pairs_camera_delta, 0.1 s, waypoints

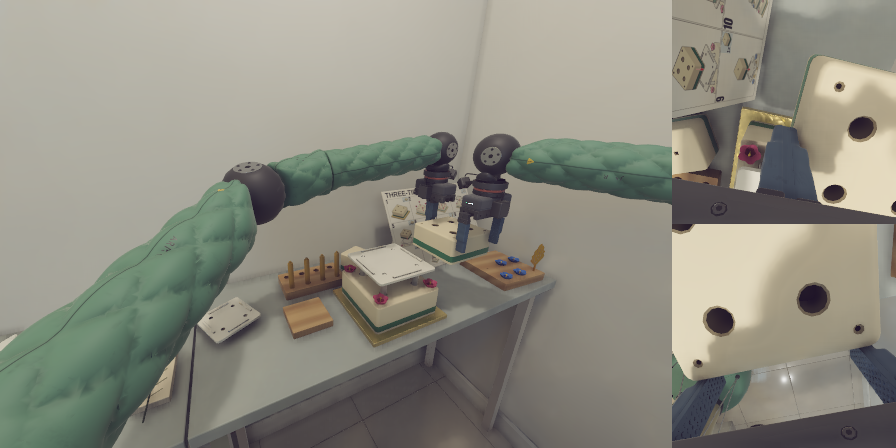R 348 46 612, 1 94 34, 90 -15 40, 108. L 281 -7 745, 1 93 36, 42 33 -85, 0. Base. Head 4 20. Camera 467, -1 -94 -35

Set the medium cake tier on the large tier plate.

R: position x=-26 y=-7 z=-9 rotation rx=+0.1 ry=+0.1 rz=+0.2 grip=-1 | L: position x=-16 y=-7 z=-9 rotation rx=-0.6 ry=+0.0 rz=+0.4 | base forward=+0 left=+0 turn_left=+0.0 | head pan=-0.4 tilt=+0.2
